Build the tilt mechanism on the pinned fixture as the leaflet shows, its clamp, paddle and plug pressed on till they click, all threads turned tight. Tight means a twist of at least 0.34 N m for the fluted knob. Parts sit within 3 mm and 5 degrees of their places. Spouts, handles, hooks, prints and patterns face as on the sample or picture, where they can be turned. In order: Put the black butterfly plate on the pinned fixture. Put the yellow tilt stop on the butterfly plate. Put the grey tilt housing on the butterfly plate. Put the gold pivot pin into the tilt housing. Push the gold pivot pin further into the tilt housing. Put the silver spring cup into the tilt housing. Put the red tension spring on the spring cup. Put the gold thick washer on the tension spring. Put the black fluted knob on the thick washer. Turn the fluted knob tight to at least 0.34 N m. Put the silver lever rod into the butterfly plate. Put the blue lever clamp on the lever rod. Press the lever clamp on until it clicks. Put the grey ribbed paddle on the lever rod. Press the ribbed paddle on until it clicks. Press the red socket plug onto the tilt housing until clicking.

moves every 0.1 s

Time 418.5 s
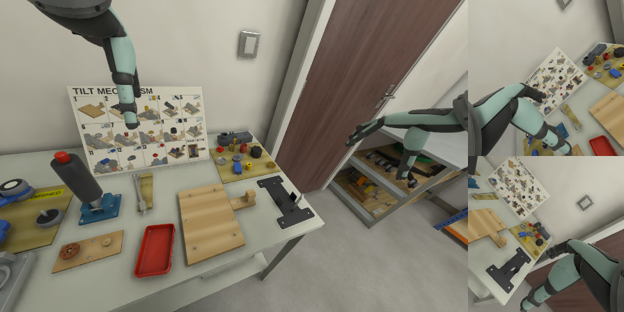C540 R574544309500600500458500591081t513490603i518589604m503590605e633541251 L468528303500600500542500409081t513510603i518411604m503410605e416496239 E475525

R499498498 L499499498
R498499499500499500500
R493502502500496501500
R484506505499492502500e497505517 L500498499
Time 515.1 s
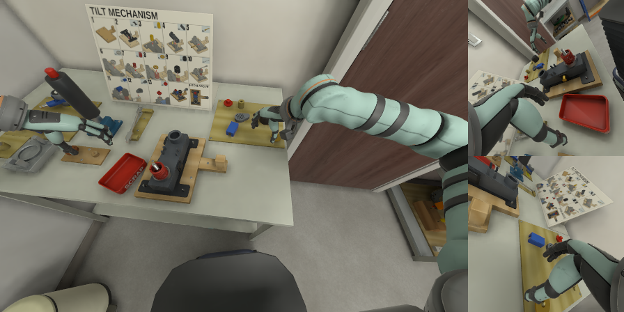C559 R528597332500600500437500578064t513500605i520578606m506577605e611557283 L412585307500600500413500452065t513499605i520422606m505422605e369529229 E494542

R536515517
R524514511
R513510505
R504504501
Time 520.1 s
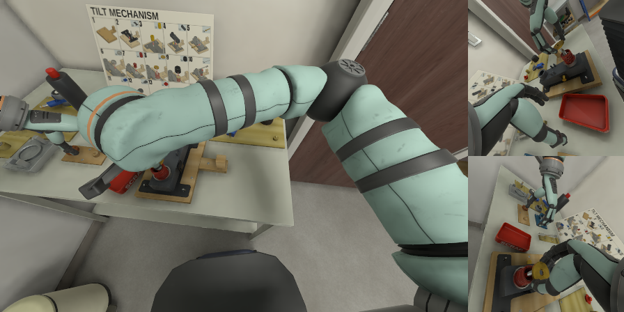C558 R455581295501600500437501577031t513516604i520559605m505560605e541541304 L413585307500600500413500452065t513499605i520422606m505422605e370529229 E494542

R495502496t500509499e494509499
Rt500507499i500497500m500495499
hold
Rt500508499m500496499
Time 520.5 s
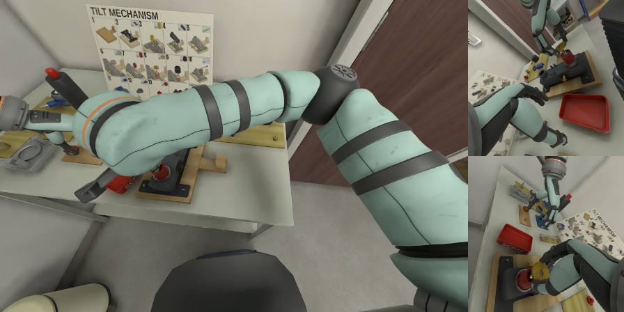C558 R454581294500600500437500577031t512516604i520559606m505560605e539543303 L413585307500600500413500452065t513499605i520422606m505422605e370529229 E494542

hold
hold
R502499500t500506499i499498499
hold
hold
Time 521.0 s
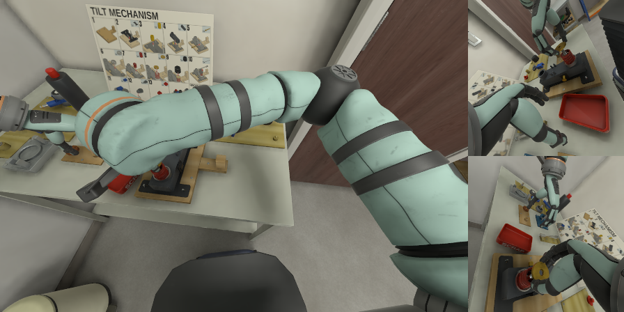C559 R455581294500600500437500577031t512516604i520559605m505560605e539543303 L412585307500600500413500452065t513499605i520422606m505422605e370529229 E494542

Rt500507499
Rt500508499
hold
R501498498501500499500
R501499498502500496500
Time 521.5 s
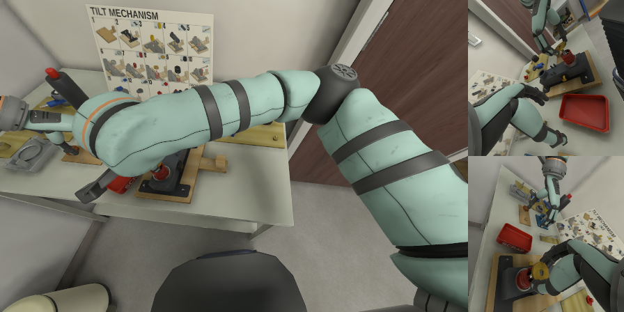C559 R455581294502600501437500577031t512516604i520559605m505560605e539542303 L412585307500600500413500452065t513499605i520422606m505422605e370529229 E494542

R500501499502500496500i500497500
R500503499502500498500
R501504499501500499500
R501505499
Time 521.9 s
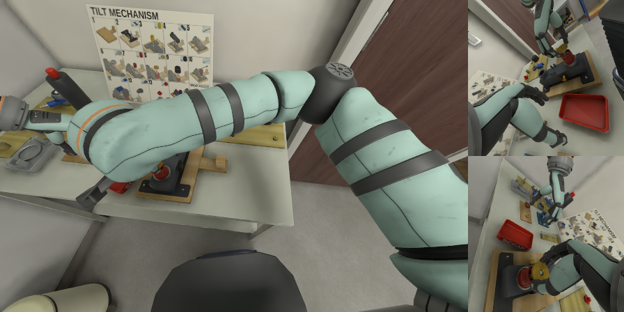C558 R455584294505600503437501577031t512516604i520559606m505560605e537542303 L413585307500600500413500452065t513499605i520422606m505422605e370529229 E494542

R501506499
R501507499
R501506499
R501502499
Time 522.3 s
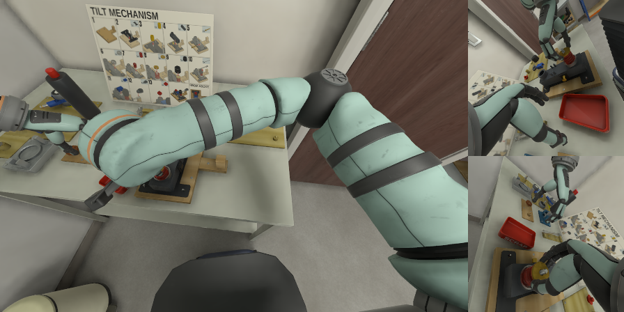C558 R454587294505600503437501577031t512516604i520559606m505560605e537544303 L413585307500600500413500452065t513499605i520422606m505422605e370529229 E494542

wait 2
Rt500504500i500499500m500498500
Rt501500500i500499500m500499500
Rt500499500i500501500m500501500
Rt500499500i500502500m500502500
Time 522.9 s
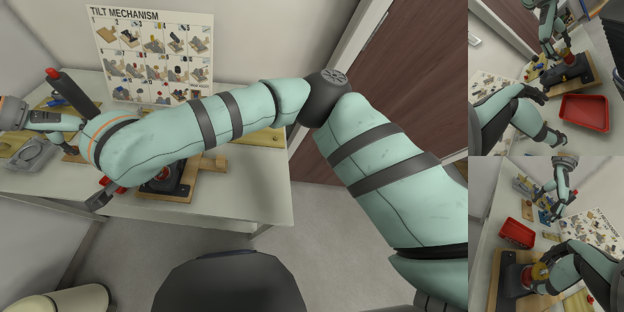C558 R454587294505600503437501577033t513514605i520560606m505561606e537544303 L412585307500600500413500452065t513499605i520422606m505422605e370529229 E494542

Rt500498500i500503500m500503500
Rt500497500i500503500m500503500
Rt500492500i500510500m500509500
Rt500488500i500514500m500513500
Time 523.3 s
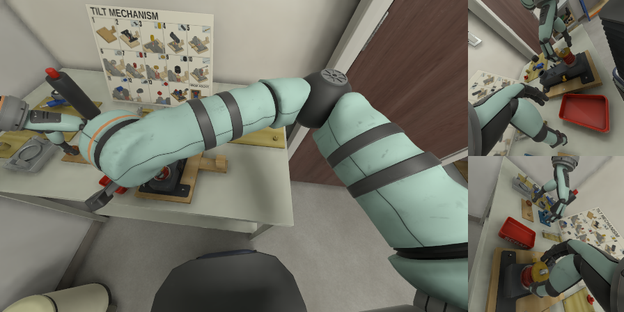C558 R454587294505600503437501577046t513509605i520568606m505568606e537544303 L413585307500600500413500452065t513499605i520422606m505422605e370529229 E494542

Rt500485500i500517500m500516500
Rt500488499i500513499m500514499
Rm500508499
Rt500497500
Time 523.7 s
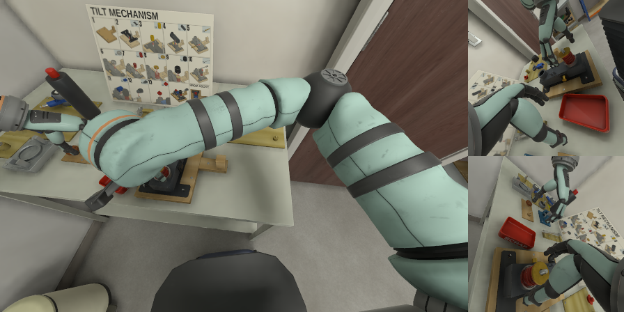C558 R454587294505600503437501577075t512496604i520583605m505583605e537544303 L413585307500600500413500452065t513499605i520422606m505422605e370529229 E494542

hold
R501498499
R503494500500499500500
R505488502500498500500
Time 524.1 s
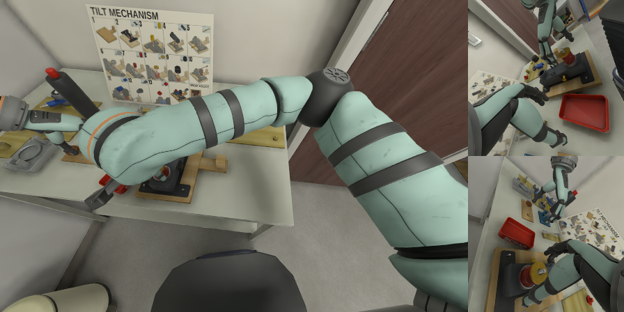C558 R455585295505600503436501577076t512495605i520583605m505583605e537544303 L413585307500600500413500452065t513499605i520422606m505422605e370529229 E494542

R513487509500495500500
R526490519500491501500
R535494527500488501500
R539497531500486501500
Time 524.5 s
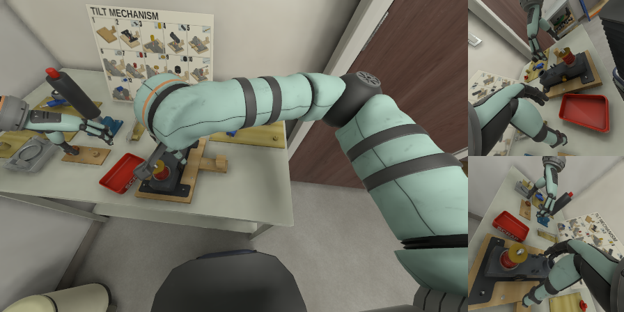C558 R467582304504600503425501566076t512495605i520583605m505583605e552546305 L413585307500600500413500452065t513499605i520422606m505422605e370529229 E494542

R540500531499486501500e550525499
R540501531499486500500e547523495
R539502531500485500500e543519493
R539504531500485500500e539517491
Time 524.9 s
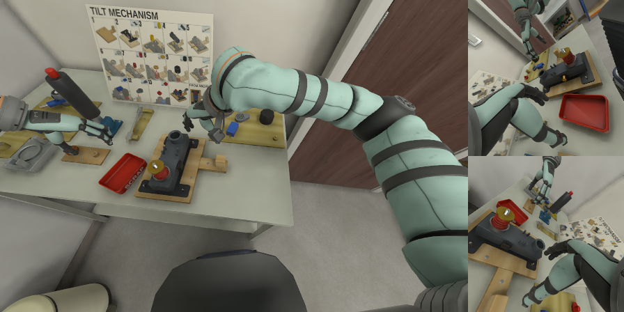C559 R484583318502600503412500548076t512495605i520583605m505583605e573555304 L412585307500600500413500452065t513499605i520422606m505422605e369529229 E494542

R540505532500486500500e533515489
R540504532500486500500e528512489
R539505531500486500500e522511490
R539506531500486500500
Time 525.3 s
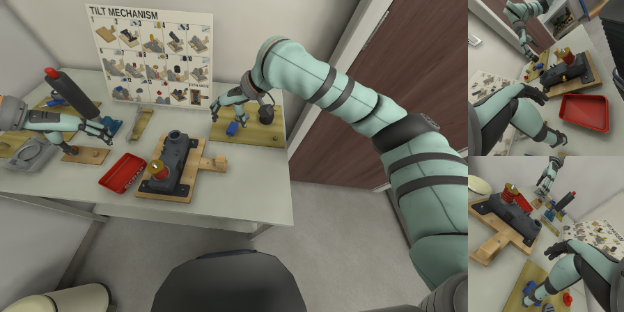C559 R501586333501600502404500528076t512495605i520583605m505583605e587561299 L412585307500600500413500452065t513499605i520422606m505422605e369529229 E494542

R539507531500485500500
R539508531500485500500
R539508531500486500500
R539509530500486499500
